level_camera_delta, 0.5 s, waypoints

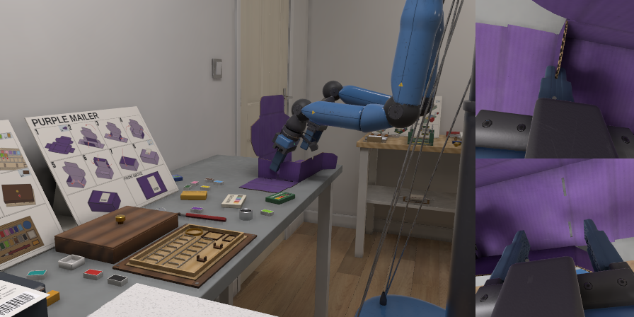R 271 263 1640, -36 93 11, 49 9 87, 74. L 129 312 1477, -38 90 22, 50 0 87, 2. Base. Camera 361, 0 19 98, 100 0 0

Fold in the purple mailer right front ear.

R595503484499500502426 L500514499499500498498 B500500500
